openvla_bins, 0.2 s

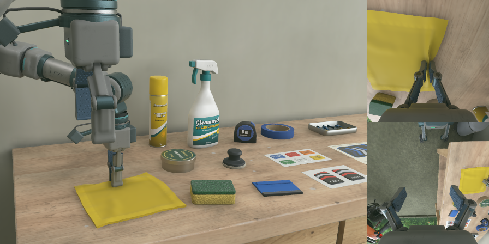R -112 10 495, -3 96 27, -41 -25 88, 96. L -160 136 940, -3 96 27, -49 -25 84, 5. Base. Camera 1285, 3 -96 -27

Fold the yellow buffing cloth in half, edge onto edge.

128 128 128 128 128 128 255 130 119 122 137 129 134 16 128 128 128
